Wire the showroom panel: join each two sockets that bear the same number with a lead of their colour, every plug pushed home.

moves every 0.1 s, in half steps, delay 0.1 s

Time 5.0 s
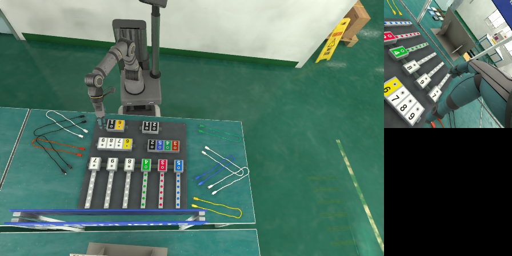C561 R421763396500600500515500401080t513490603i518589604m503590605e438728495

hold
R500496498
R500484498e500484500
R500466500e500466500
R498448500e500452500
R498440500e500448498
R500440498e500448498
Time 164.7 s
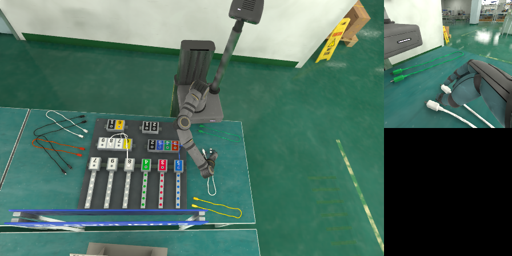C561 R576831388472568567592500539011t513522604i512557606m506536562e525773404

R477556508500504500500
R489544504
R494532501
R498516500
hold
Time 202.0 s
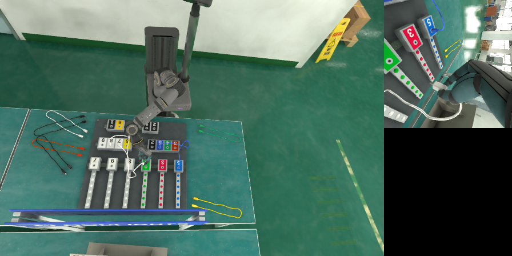C561 R476789349479577440598514483002t514529604i513549605m505538553e510729433

R451500499475478486500
R467502500482484489500
R480500500486488492500
R490500500491492496500
hold
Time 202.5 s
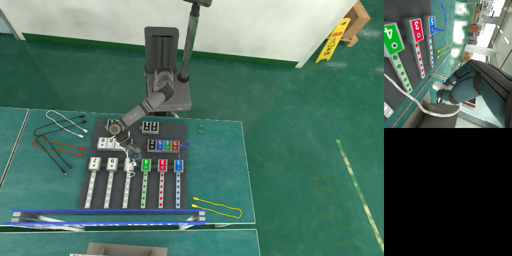C561 R465789348498566425600502499002t515530604i513549605m505538552e497732428

R498500500
Rt500516494
hold
hold
hold
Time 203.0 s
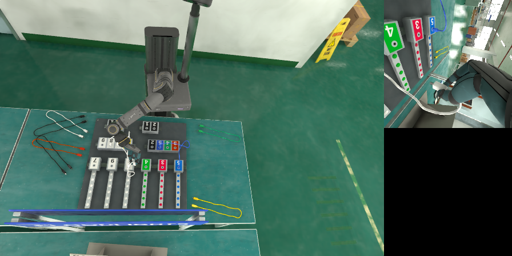C561 R464789348501563423600500502002t514530604i513549605m505538552e495733428

hold
R502500500
hold
hold
R500500500
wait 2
B499497500
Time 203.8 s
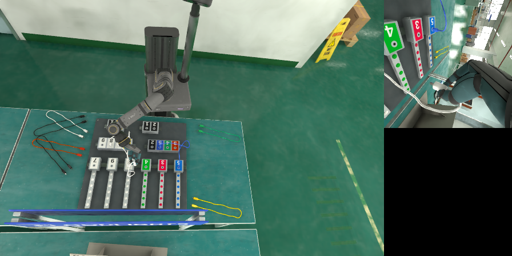C561 R465789348501563423600500501002t514530604i513549605m505538552e496733428

B497489500
B494476500
B490464500
B487453501
B485446501
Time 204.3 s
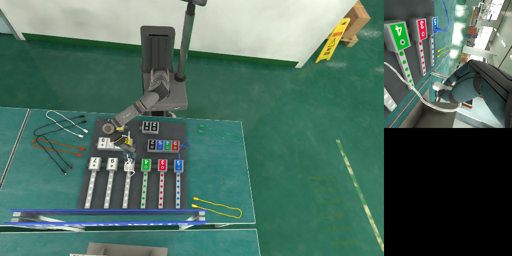C561 R456790349501563423600501501001t514530604i513549605m505538552e486733429

B484441500
B484439500
B484439501
B485442501
B486448500
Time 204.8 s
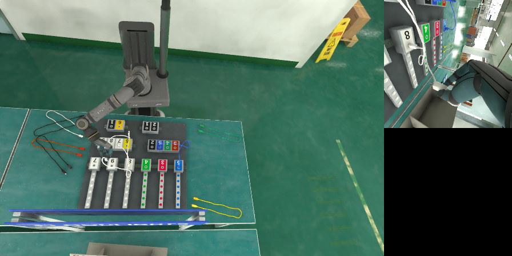C561 R423790352501563423600500502001t514530604i513550605m505538552e454733433

B488457500
B491468500
B495480500
hold
hold
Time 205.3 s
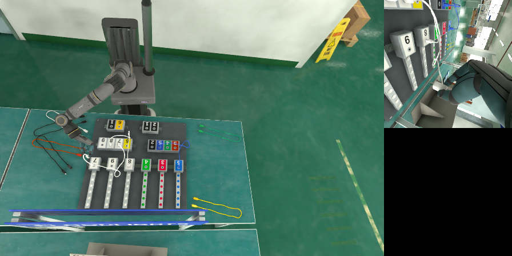C561 R401790355501563423600500502001t514530604i513550605m505538552e433733435

hold
hold
hold
hold
hold
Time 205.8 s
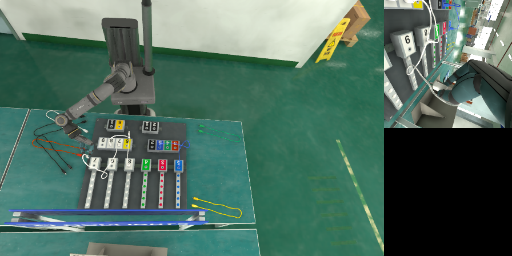C561 R402790354501563423600500502001t514530604i513550605m505538552e433733435

hold
hold
Rt500516494i503484494
hold
hold
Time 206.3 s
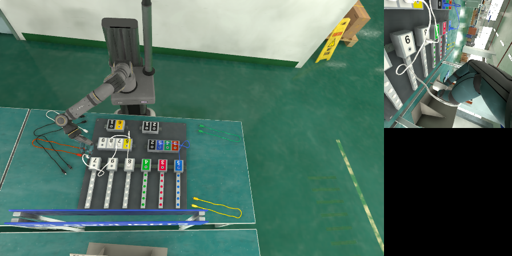C561 R402790354501563423600500502001t514530604i513550605m505538552e433733435

hold
hold
hold
hold
R500514500
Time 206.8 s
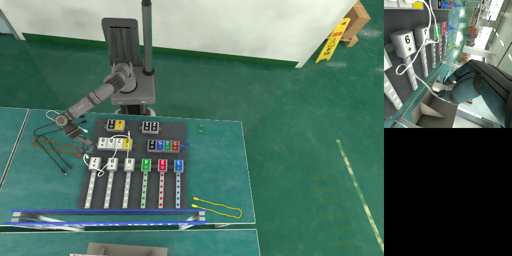C561 R402790354501563423600500502001t512530604i514550605m505538552e433733435

R498532500500500502500
R498556500499500504500
R498576500500500508500
R498596502500500510500
R496610503500500512500
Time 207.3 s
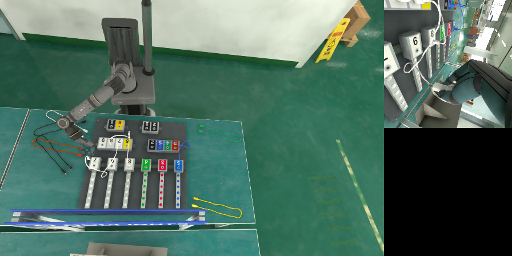C561 R402798355500563422600503502001t512530604i514550605m505538552e433736433

R496606503500500512500t503515494i502483493
R498590502500500510500
R498564502
R500544502
R500524500
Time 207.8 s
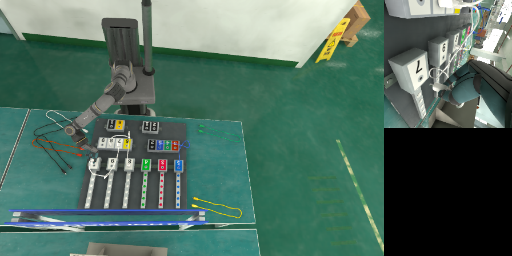C561 R401818355495563422599510502001t513530604i513550605m505538552e432745429

R500510500
hold
hold
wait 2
R500502498504500489500
R500506498507500480500
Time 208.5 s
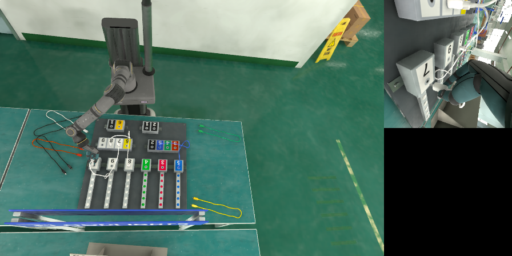C561 R401822355495563422599511502001t513530604i513550605m505538552e432747428

R498508498507500482500
R500508500
R500506500
R500506500
R498506500e504510497
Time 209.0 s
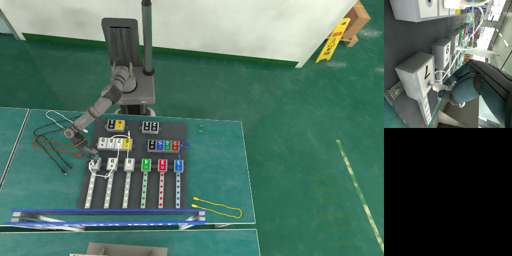C561 R401824355501566425600501502001t513530604i513550605m505538552e428750428

R500508500500504500500
R502506500500516500500
R504506499500530500500
R504504499500540500500
R504504499500544500500
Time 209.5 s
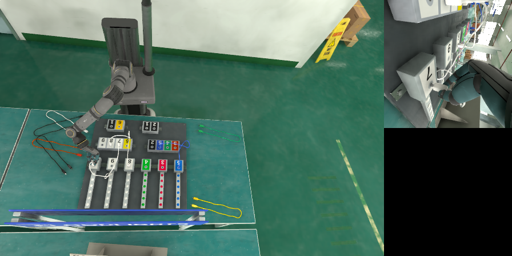C561 R401825355495566425600501494001t512530604i513550605m505538552e431749428

R504504497500546500500
R502504498502548500500t504515494
R502504498502548500500
R502504500502544500500
R502504500500530500500
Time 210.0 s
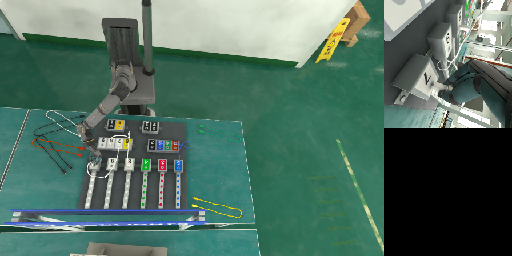C561 R401825355470566431592501461001t513530604i513550605m505538552e439742431

R500502500500516500500
hold
hold
hold
hold
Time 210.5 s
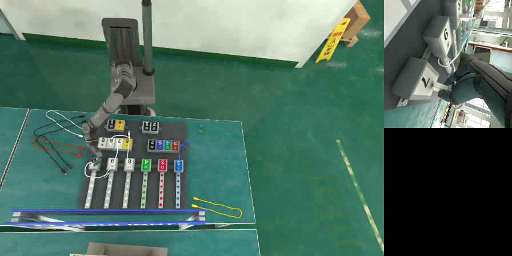C561 R401825355461566436586501449001t513530604i513550605m505538552e442740432

hold
hold
hold
hold
R496506501500486500500t504518493i504480491
R494508501500472500500t505528486i506471483m500500501
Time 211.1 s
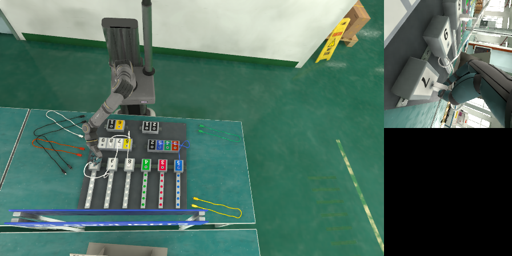C561 R401825355461566435586501449001t513530604i513550605m505538552e442740432

R490512502500464500500t506530485i507470482
R491514504502460500500t506530484i507469482
R491516504502460502500e462540481
R490516502502460502500e462542483
R490516500502460500500e461544485
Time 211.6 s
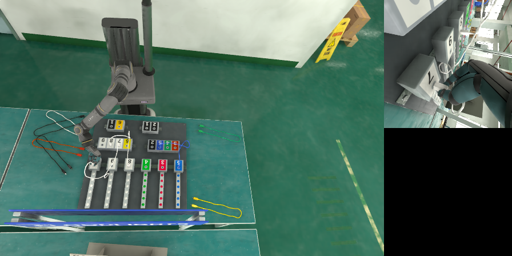C561 R401826355478565428596501471001t513531604i513549605m505538553e436745429

R488514500502460500500
R488516500502458500500
R488516500502462502500
R490516500502472502500t504527486m500500499
Rt503528485
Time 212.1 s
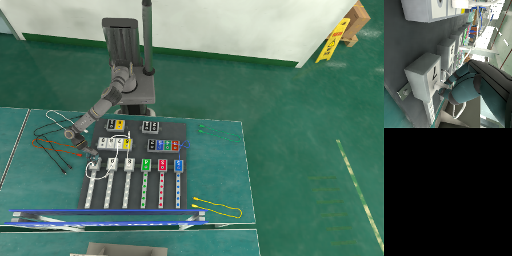C561 R400827355502565424600501503000t514533602i513552606m505538553e427753427

hold
hold
hold
R498508500t501514494i503481493
R500500500t500499500i500499500
R500500502i500501500
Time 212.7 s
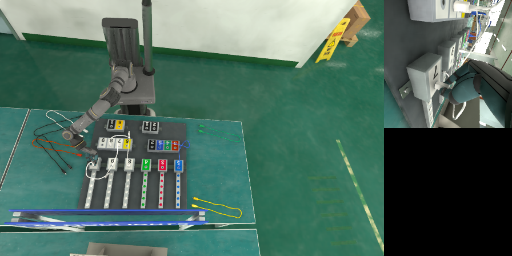C561 R400827355505566425600501507000t514534602i512553606m506538552e425755427

R499500504t500498500i500501500
R495498515500500500500t500498500i500501499
R493490526t500498500i500501499
R492468532t500494501i500502499m500499504
R490446534500498500500t500493502i501500499m500499505
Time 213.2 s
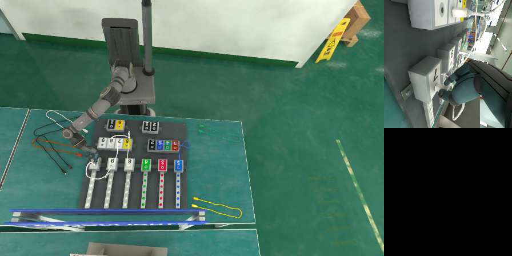C561 R399826358504566425600501507004t513531602i512557606m505538552e426753427

R495424540507492497500t499494502i501500500
R501412549517486495500t499496501i500499500m500498504
R517418560527482491500m500498504
R535434569535478489500t500498500i500499500m500499503
R553456576539476489500i500499500m500500502e522458518
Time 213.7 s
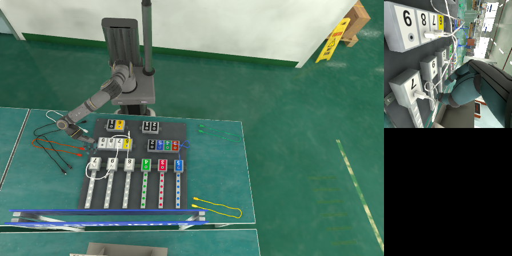C561 R399811367511571431599498513010t513524604i513557606m506535559e428742430

R565472575539476491500e519454523
R571484574539478491500m500501501e519454525
R574492571541478492500e519460525
R576496571544478496500m500501501e521464525
R576498569544478498500
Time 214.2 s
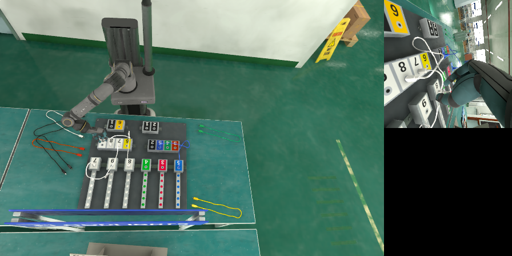C561 R413805384526586457595485527011t513523604i513557606m506536561e433732436

R578498569543480500500m500501501
R576500569543482502500
R578500569544482506500
R576500569542482508500
R578498569541482511500
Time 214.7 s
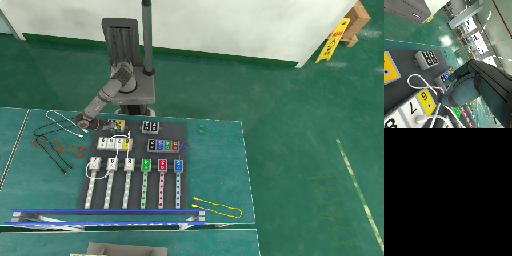C561 R432805402528596494591475534011t513522604i513556606m506537562e441727440

R578500569539484515500
R578500569538482517500
R578500569537482522500e560492536
R578500571535480524500
R580500570531478525500
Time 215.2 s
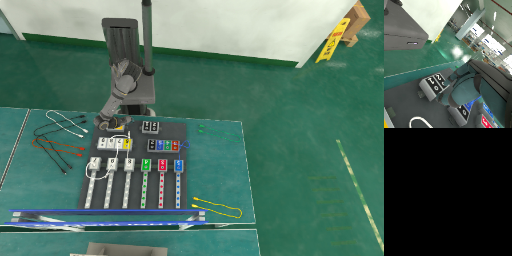C561 R449805419515596525589476539011t513522604i513556606m506537562e453723447

R580500570528476527500
R578500571524474528500
R579500573520472529500
R579502573517470527500
R579502573515468528500
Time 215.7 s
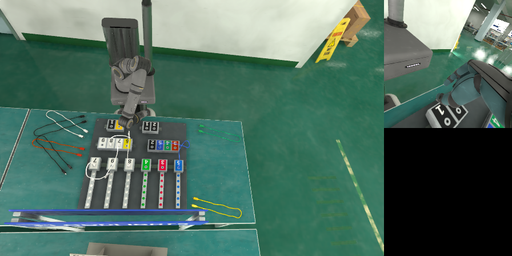C561 R466805435487589543584487552011t513522604i513556606m506537562e464721458

R581500572513466526500
R581500574511464524500
R580500577510462522500
R580502577508462521500e542518551
R577502575508462519500
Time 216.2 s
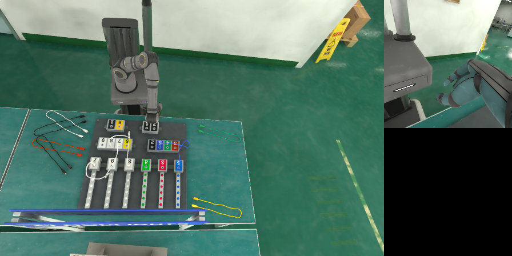C561 R483805452458580543569497573011t513522604i513556606m506537562e473722469

R577502575505460517500
R578502577505458515500
R576510577505458513500
R573522574504458511500
R561540564506458509500
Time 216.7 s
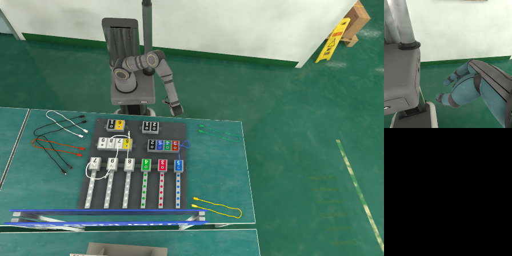C561 R500807468437572529543501590011t513522604i513556606m506537562e482727479

R548556550505458507500
R528572529505470503500
R513580514502482502500
R500574502
R498556498
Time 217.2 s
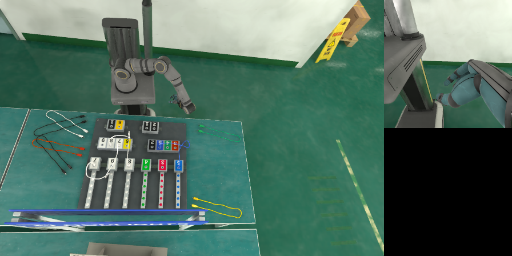C561 R508820476428568514520500598011t513522604i513556606m506537562e491742483

R498534498
hold
hold
hold
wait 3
R498498498
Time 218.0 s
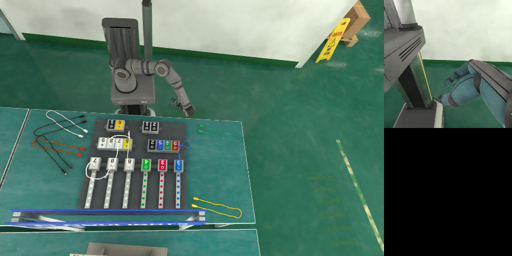C561 R508826476428568514519500598011t513522604i513556606m506537562e493747482

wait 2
R498498498 B502502500
B507508500
B514517500
B521525500
B528533500
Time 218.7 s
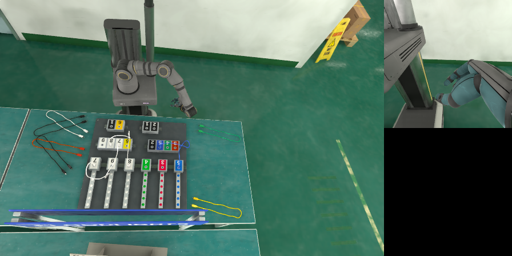C561 R513826473428568514519500598011t513522604i513556606m506537562e496747480

B534539500
B538545500
B541548500
B543550500
B544551500
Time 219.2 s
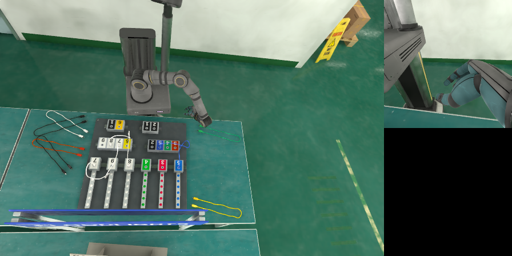C561 R536826459428568514519500598011t513522604i513556606m506537562e520747465

B543550500
B540547500
B536542500
B532537500
B526530500
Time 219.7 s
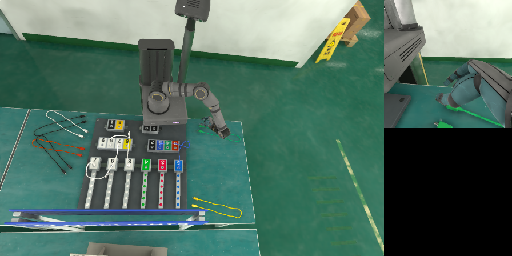C561 R565826441428568514519500598011t513522604i513556606m506537562e549746447

B519522500
B511514500
hold
hold
hold
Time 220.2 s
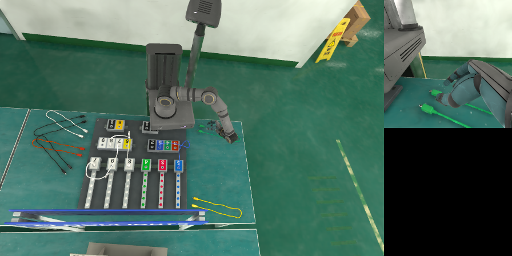C561 R576826434428568514519500598011t513522604i513556606m506537562e561746440

hold
hold
hold
hold
R489508494
R479518488
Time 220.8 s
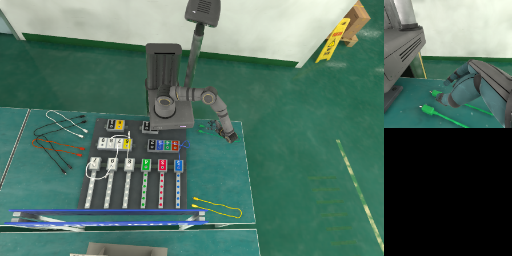C561 R576826434428568514519500598011t513522604i513556606m506537562e561746440

R470536481500502500500
R465550478500504500500
R468558482
R477556486
R486544492
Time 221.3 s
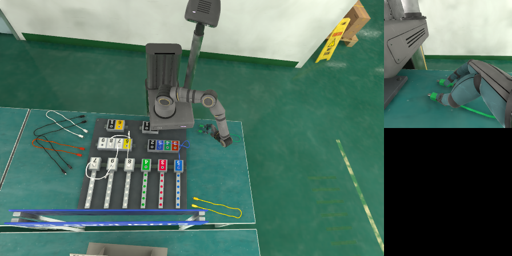C561 R570836431428568516521500598011t513522604i513556606m506537562e562750437

R493532495500500498500
hold
hold
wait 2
R498500500500498500500t499504500i500494500
R498500500500496500500
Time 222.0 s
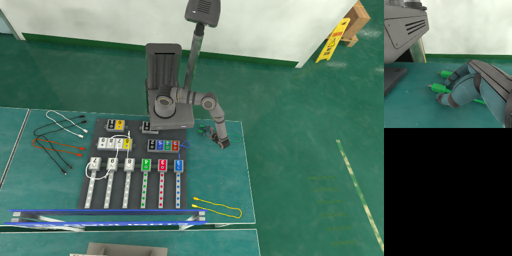C561 R569841430429568515521500598011t513522604i513556606m506537562e562755436

Rt500504500i501494500
R498502500500496500500t500504500i501493500
Rt500504500i501494500
R498500500t499500500i500497499
Rt500507498i501492497m500500499
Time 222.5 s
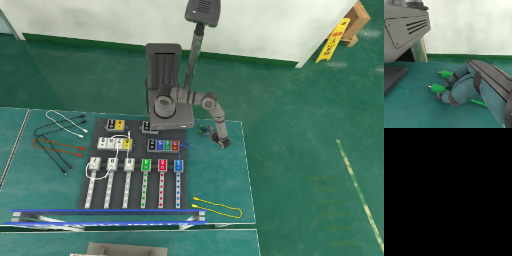C561 R569841430428568514519500598004t514526605i513550606m506537562e563755436

R498498498t500514495i502486494m500500497
R498484498t501518493i503483492
R498466498t500512496i502489496m500500497
R498440500t500507498i501493498m500500497
R498420498500502498500
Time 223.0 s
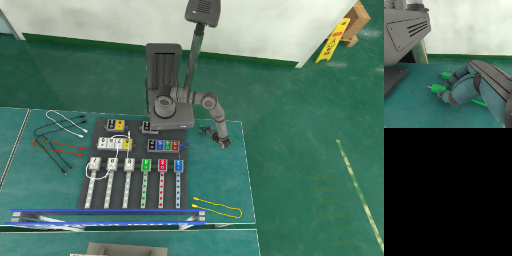C561 R569839430428568513518500598002t513527604i513548605m506537559e562753437

R497400496499506492500i501492497m500500497
R495390493495512485500
R490394481492520477500t501509497i502490496m500500498
R484406466488524470500t501511497i502489496m500500498
R480420447487526466500t501513496i502488495m500500498
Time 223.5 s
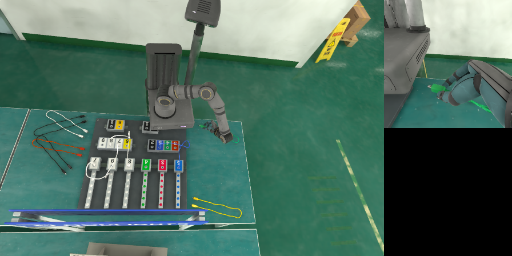C561 R569819429435575516525501597003t513527604i513548605m506537555e555734440

R475430433486524466500t501515495i502486494m500500498
R474440426484524466500t502516494i503484493m500501498
R472448424482522467500t502517494
R472458424480522467500
R472466426478522468500
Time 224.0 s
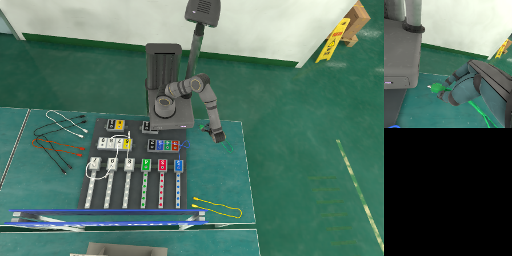C561 R565804415460590516543503590002t513528604i515548605m506538553e541718438

R472476426476522468500
R472484426474522468500
R472492426472522471500t503514495i500486494
R474496428471524473500t503509498i499491497
R474498428471524475500t503507498i500493498e465484500
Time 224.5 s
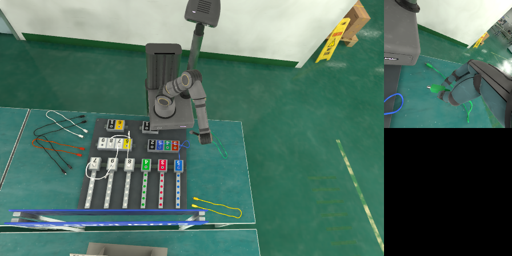C561 R560799399486599503559506580002t512528604i514548605m506538552e529710436

R474498428469524475500e469486500
R474500428469524475500t501507498
R474500428467526478500
R474500428468528480500
R476500427468528482500
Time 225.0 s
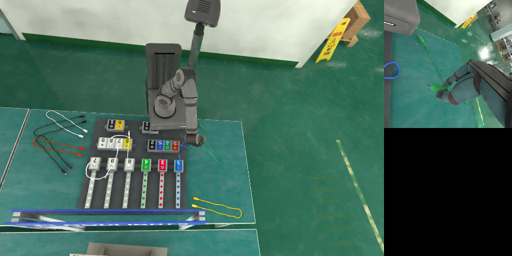C561 R555799382503598481575511566003t514528604i513549606m506538552e522707435

R476500427470530481500
R476500427470530483500t500507498
R477500429470532483500t500508498i502491497
R479500429471534485500t500507498
R478502427473536487500t500509497i501490496
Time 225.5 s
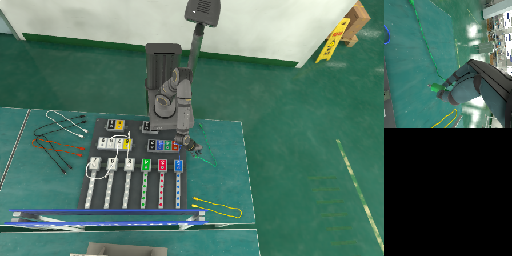C561 R551799367509591460588512547003t514528604i513549606m506538552e518706434

R478502427473536487500t500511497i501488496
R478502427475536486500t501512496i502487495
R479502429477538486500t502514495i503486494
R483500440479536488500t502516494i503484493
R487500454484532489500i503483493
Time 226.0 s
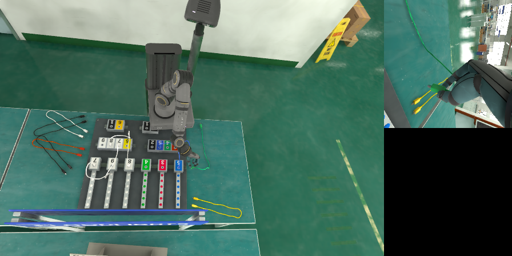C561 R546799349503579439598508516003t513528604i514548605m506538552e519708430

R492500469486524492500t502516494
R494500481491518494500t501511497i501488496e514506499
Rt501506498i499492497
hold
hold
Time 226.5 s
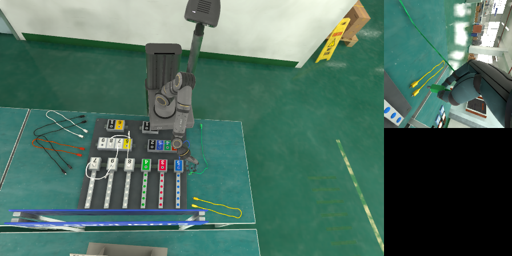C561 R544799342496573432600503498003t513528604i514548606m506538552e522709429

Ri501493497
hold
hold
hold
B499499500
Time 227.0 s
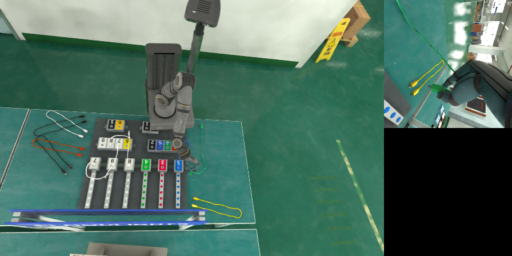C561 R544799342496573432600503497003t513527604i513548605m506538552e522709429

B492497500
B481492500
B469487500
B459483500
B451479500
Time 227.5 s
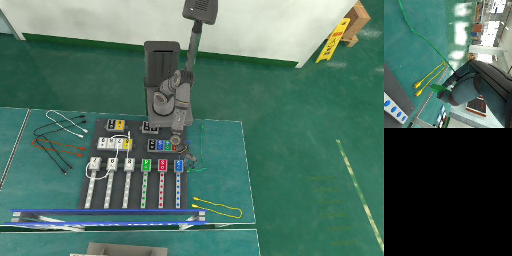C561 R540800348496573432600503497003t513527604i513548605m506538552e518709436

B445477500
B442475499
B441475499
B443476500
B447478500
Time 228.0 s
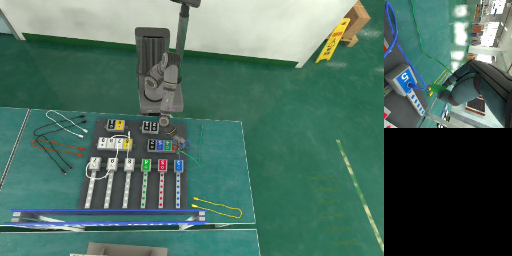C561 R524799373496573432600503497003t513527604i513548605m506538552e501709463

B453480500
B462483500
B472488500
R501502494 B484493500
hold
